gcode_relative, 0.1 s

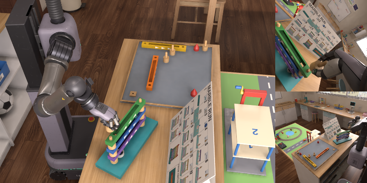R 312 -570 1071, 0 1 -100, 94 -35 0, 25, tips 14 21 105, 17 59 106, 2 56 105, -9 34 56. Base. Camera 436 -1287 1961, -2 70 -71, 100 -1 -3

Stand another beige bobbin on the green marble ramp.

G91 G1 X-0.6 Y-1.2 Z-5.2 A-0.1 B-0.2 C0.0 S9.6
